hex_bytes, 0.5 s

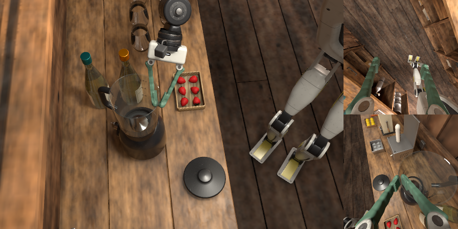R -35 854 449, -17 71 -69, -99 -11 14, 2. L 721 771 74, 0 100 0, -78 0 63, 124. Camera 1204, 0 90 43, 100 0 0

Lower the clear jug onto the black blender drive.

6CC82B7BA7E27E7818FF1801801800800800801000
